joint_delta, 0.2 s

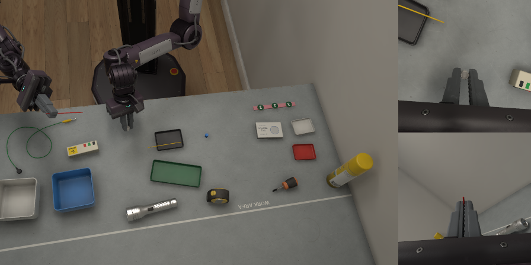R joints 86 60 -121 100 42 6 -50, 634 -145 293, 72 67 16, 55 -43 -72, 1. L joints 31 0 -50 83 71 -97 11, 558 33 71, 35 5 -93, 52 -84 15, 11. Torso joints 735. Camera 1072 163 1196, -41 9 -91, -2 99 11

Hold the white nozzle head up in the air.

R499499500499501500500499 L500508515526467491605489
